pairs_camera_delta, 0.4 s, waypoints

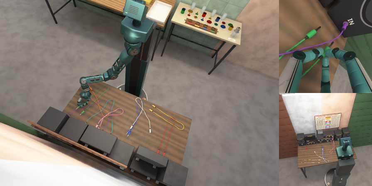R -562 112 1375, -52 82 24, -84 -45 -30, 9, tips 0 -14 153, 8 5 150, -13 8 153. Base. Camera 1374, 11 -47 -88

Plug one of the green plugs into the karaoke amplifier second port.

position x=+35 y=+4 z=-4 grip=-9 thumb thumb_x=+0 thumb_y=+5 thumb_z=-2 index index_x=+0 index_y=+0 index_z=+0 middle middle_x=+6 middle_y=-4 middle_z=-3 | base forward=+0 left=+0 turn_left=+0.0
